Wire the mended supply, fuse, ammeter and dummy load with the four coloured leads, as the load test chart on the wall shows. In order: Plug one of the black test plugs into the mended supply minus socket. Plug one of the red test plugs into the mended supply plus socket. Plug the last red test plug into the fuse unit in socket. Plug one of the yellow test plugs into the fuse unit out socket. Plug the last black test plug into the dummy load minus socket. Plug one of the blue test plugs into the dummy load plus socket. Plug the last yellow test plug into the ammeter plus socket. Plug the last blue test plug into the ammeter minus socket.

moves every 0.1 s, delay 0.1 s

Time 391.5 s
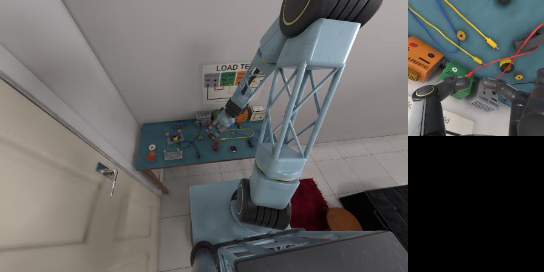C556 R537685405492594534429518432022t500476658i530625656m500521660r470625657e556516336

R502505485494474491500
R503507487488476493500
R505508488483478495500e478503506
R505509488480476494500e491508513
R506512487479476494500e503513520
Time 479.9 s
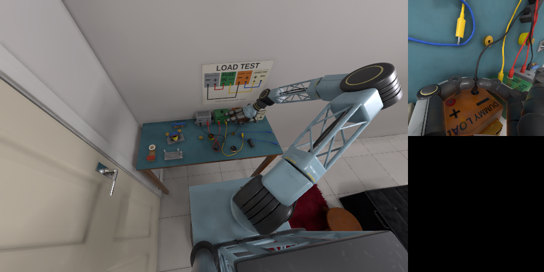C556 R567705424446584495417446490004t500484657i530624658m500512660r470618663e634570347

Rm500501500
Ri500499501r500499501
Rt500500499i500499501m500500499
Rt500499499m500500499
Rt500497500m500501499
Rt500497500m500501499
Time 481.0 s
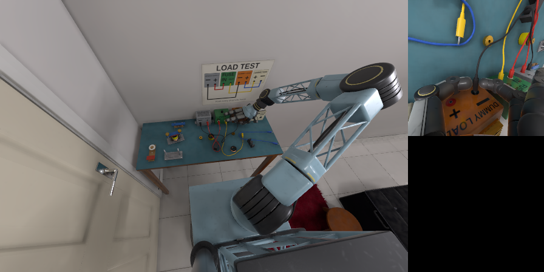C556 R567706424446584495417446490012t500481657i530624658m500516660r470622660e634571348

hold
Rr500502498
Rr500502498
Rr500503497
Rt500502500m500498500
Rt500505500m500495500r500502498
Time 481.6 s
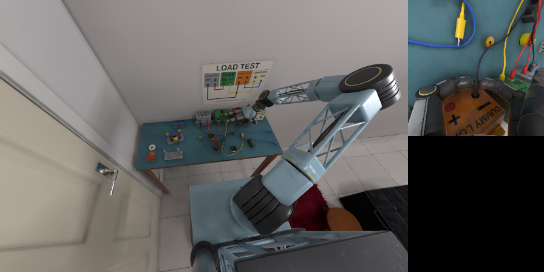C556 R567707424446584495417445490012t500481658i530623658m500517660r470623659e634571348

Rm500498500
Rt500500499
Rt500504497i500499500m500490494r500499500
Rt500510493i500496503m500481488r500496503
Rt500514491i500493506m500476484r500493506
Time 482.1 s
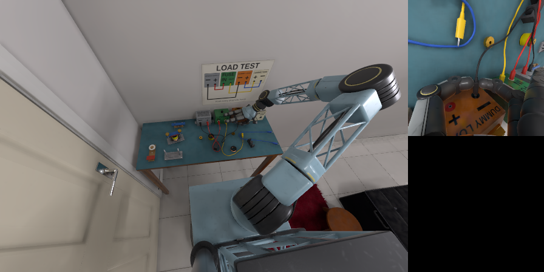C556 R566707424445584495417445490006t500484657i530619662m500514659r470621660e634571348

Ri500493505m500478486r500491507
Rt500514492i500495504m500477486r500490508
Rt500514493i500495503
Ri500494504r500491507
Rr500489508
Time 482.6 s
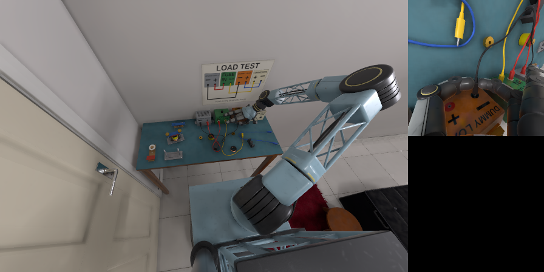C556 R566706424445583495417445489005t500485656i530609669m500513659r470620661e635572348

Ri500494503r500489509
hold
Ri500511492r500506495
Ri500514491
Ri500514490m500477485r500503497
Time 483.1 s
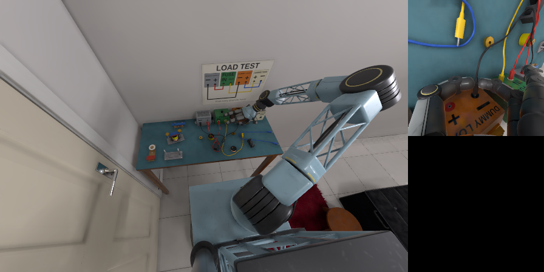C556 R566707424445583495417445489005t500485656i530613666m500513660r470623659e635572347

Ri500513490r500499501
Rr500498502
Rr500495504
hold
hold
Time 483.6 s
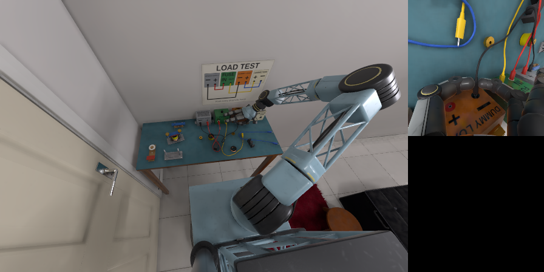C556 R566707424446584495417445489005t500485656i530625656m500513660r470622659e634571348

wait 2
R501501501
R501501502
R500501503
R500501504
R500501504i500501499r500495505
R500501505
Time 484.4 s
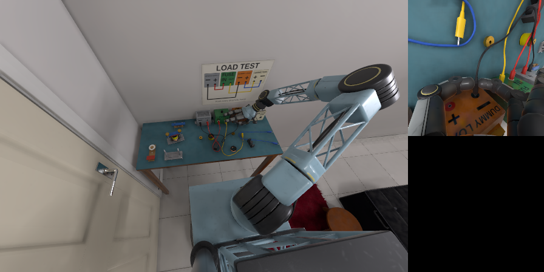C556 R566707424446584495417445489005t500485656i530625656m500513660r470622659e634572348

R500501506
R500501506
R500501507
R500501507
R499501508
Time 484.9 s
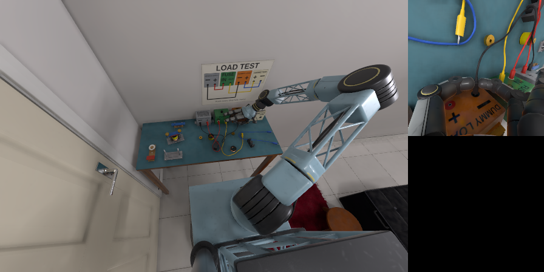C556 R566707426445583495417445489005t500485656i530626655m500513660r470622660e634572349

R499501506
R500501504
R500501503
hold
hold
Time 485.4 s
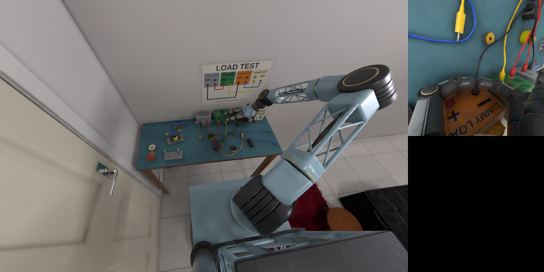C556 R566707426445583495417445489005t500485656i530626655m500513660r470621660e634572349

R500501503t500507497m500487494r500499501
Rt500501500m500499500r500500501
Rt500499500m500499500
Rm500500499
Rt500499499m500500499r500498502
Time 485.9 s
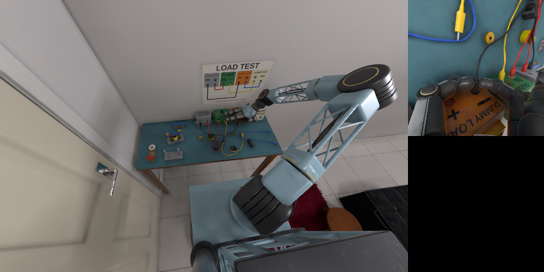C556 R566706426445583495417445489008t500483657i530626655m500515661r470620661e634572349

Rt500499499m500501499
Rt500495500m500505500r500499501
Rt500492501i500499501m500508500r500499500
Rt500492501m500506500r500500499
Rt500497501m500503500
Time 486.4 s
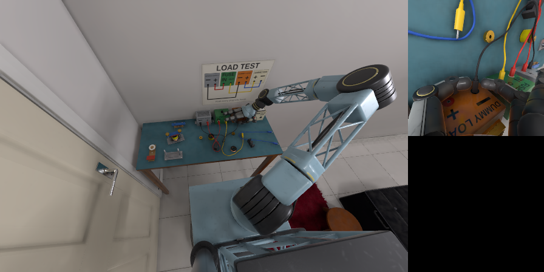C556 R566706426445583495417445489022t500476657i530626656m500522660r470620661e634573349

Ri500499501r500505496
Rr500505495
Rr500505495
Rr500505495
R503498498r500506494
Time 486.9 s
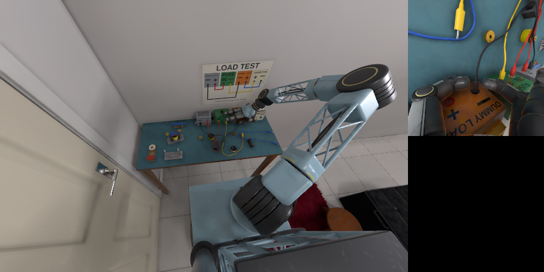C556 R566706426445584495417445490023t500476658i530625657m500522660r470622659e634572349

R507492495
R509484493
R508479490r500504496
R507476489501500499500r500503497
R507476488501501498500
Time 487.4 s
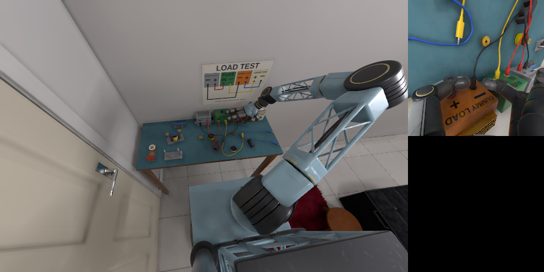C556 R569699423446584496416446490023t500476658i530625657m500522660r470623658e634565343

R508476488504504495500e495466475
R508480487508508491500r500503497e488456470
R509484486511511488500
R509490488512512486500
R510495490513512485500
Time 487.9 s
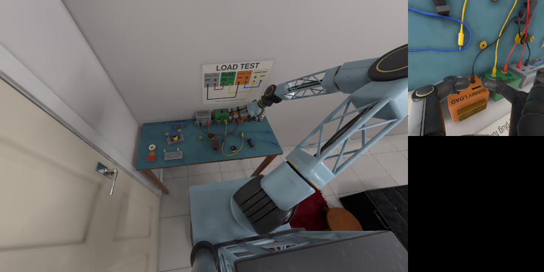C556 R573689418461591514408462496023t500476658i530625657m500522660r470623658e625544332

R508497492512511486500
R507498493510509489500
R506499495508507491500
R506500495506506492500
R504499495506506492500
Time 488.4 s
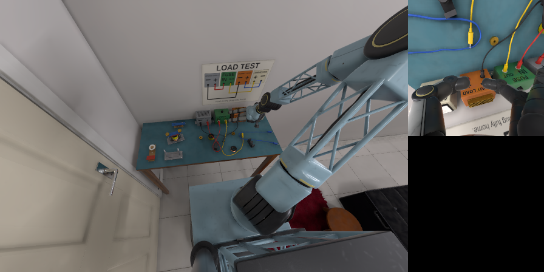C556 R577688415482592534402479505023t500476658i530625657m500522660r470623658e604527331

R504499496506506493500
R505500496506506493500
R507500494506507493500
R509499493506509493500e454486506
R511499492506511493500e459489504
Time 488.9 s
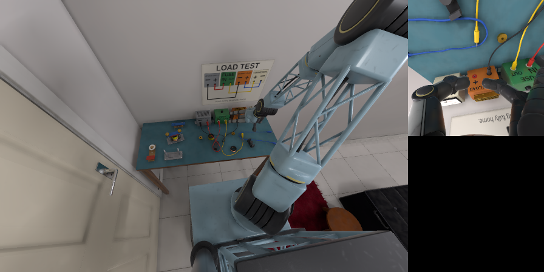C556 R580687413497589545402489515023t500476658i530625657m500522660r470623658e584520335

R513499491506512493500e463492504
R515500490506513494500
R525499484505520499500
R537500478504528506500
R546501473503532511500
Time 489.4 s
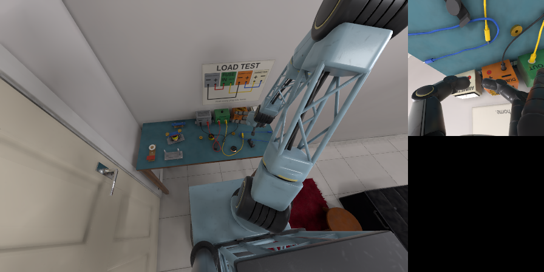C556 R591686406515585551411489544023t500476658i530625657m500522660r470623658e576518335

R548501472503533513500
R547501473502533514500
R546501473502533514500
R545503475498531515500
R542505477494530516500
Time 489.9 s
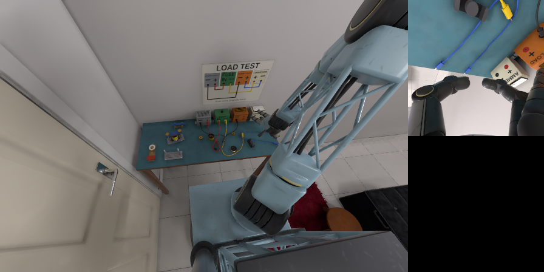C556 R613686393521588543454470584023t500476658i530625657m500522660r470623658e589517326

R537507482488526518500r500503497
R532509485484522519500
R526515489484518517500
R521522491487514514500
R514529494491509509500
